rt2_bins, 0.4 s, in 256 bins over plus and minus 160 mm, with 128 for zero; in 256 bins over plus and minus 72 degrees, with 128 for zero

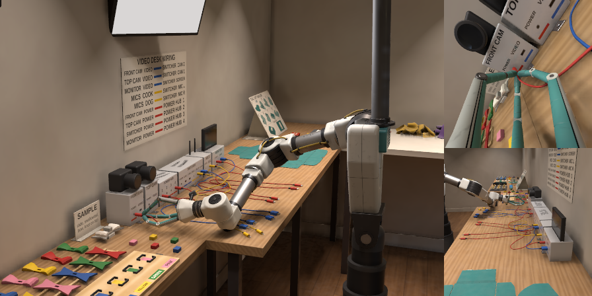R 777 49 39, 97 0 -24, -24 0 -97, 2, tips 0 -9 200, 6 2 197, -6 2 197. Base. Camera -145 1704 717, 35 -91 -22, -93 -36 0

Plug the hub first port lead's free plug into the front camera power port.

0 128 128 128 128 128 128 219 128 143 122 123 126 125 133 126 125 128 128 128
